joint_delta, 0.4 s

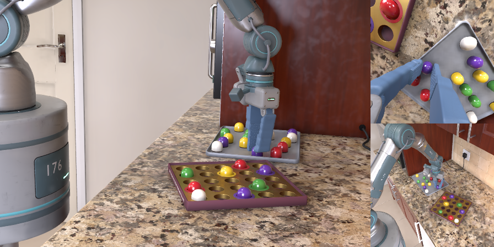R joints -23 46 96 0 38 -13, 568 227 25, -1 0 -100, -59 81 0, 23. Torso joints 285. Camera 727 -976 361, -26 94 -23, 96 27 2

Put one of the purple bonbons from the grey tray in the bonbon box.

R512455518501527485499
